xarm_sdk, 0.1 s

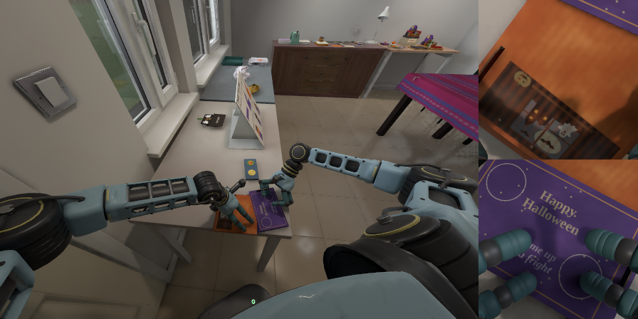R 360 -270 18, -17 59 -79, 96 28 0, 34, tips 19 -25 109, 19 25 109, -19 24 109, -19 -24 109. L 393 -145 17, 6 -39 -92, -99 -15 0, 112, tips 19 77 124, 19 -77 125, -19 -80 123, -19 81 122. Base. Head -25 46. Camera 124 -34 575, 63 -29 -72, -42 -91 0
right.set_servo_cartesian([360.2, -270.4, 18.0, 179.8, -37.9, 106.2])
right.set_gripper_position(257)
right.move_thumb(18.6, -25.0, 109.2)
right.move_index(18.6, 25.0, 109.2)
right.move_middle(-18.6, 24.4, 109.1)
right.move_ring(-18.6, -24.4, 108.9)
left.set_servo_cartesian([392.5, -144.6, 16.9, 179.9, -23.2, -81.3])
left.set_gripper_position(850)
left.move_thumb(18.6, 77.2, 124.2)
left.move_index(18.6, -77.3, 124.9)
left.move_middle(-18.6, -80.4, 122.7)
left.move_ring(-18.6, 81.1, 122.3)
base.move(0.0, 0.0, 0.0)
head.move(-24.9, 45.7)

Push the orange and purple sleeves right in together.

right.set_servo_cartesian([359.9, -270.4, 12.3, 179.9, -38.5, 106.2])
right.set_gripper_position(254)
right.move_thumb(18.6, -25.5, 109.2)
right.move_index(18.6, 25.0, 109.1)
right.move_middle(-18.6, 26.4, 111.3)
right.move_ring(-18.6, -27.4, 112.6)
left.set_servo_cartesian([391.6, -140.9, 16.4, 179.9, -23.1, -77.5])
left.move_thumb(18.6, 77.4, 124.5)
left.move_index(18.6, -77.6, 124.7)
left.move_middle(-18.6, -78.8, 123.6)
left.move_ring(-18.6, 77.7, 124.3)
base.move(-0.1, 0.0, 0.0)
